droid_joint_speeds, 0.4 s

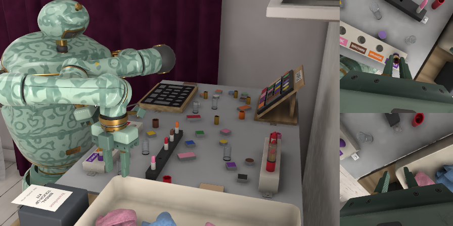R joints 129 14 -105 69 -103 106 -94, 641 -83 90, 1 0 -100, 93 37 1, 40. L joints 126 0 -89 98 141 -126 11, 468 -37 89, 18 19 -96, 75 -67 1, 17. Torso joints 129. Base. Camera 1360 -484 590, -72 57 -39, 62 78 0

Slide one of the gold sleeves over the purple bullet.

[0.00, 0.00, 0.00, 0.01, 0.00, 0.00, 0.01, 0.64, 0.00, 0.00, 0.00, 0.00, 0.00, 0.00, 0.00, 0.90, 0.000, 0.000, 0.000, 0.000]
